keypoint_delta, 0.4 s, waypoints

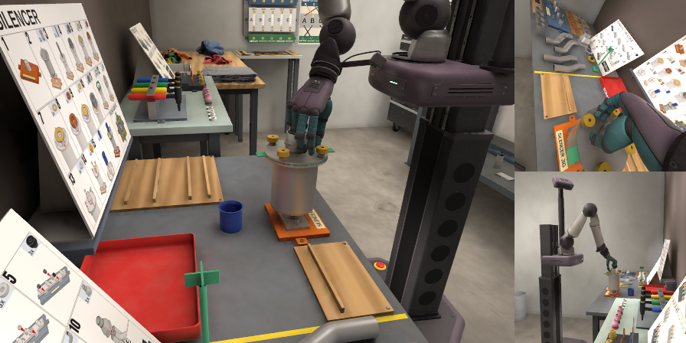R 123 270 714, 0 100 0, -55 0 -83, 28, tips 16 25 124, 24 69 126, 6 68 125, -10 40 66, -21 39 59. Base. Camera 469, 1 42 91, 100 -2 0

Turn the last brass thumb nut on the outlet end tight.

R540499489498501496502501504t499500500i500499500m500500500r500500500l500500500 B500499500
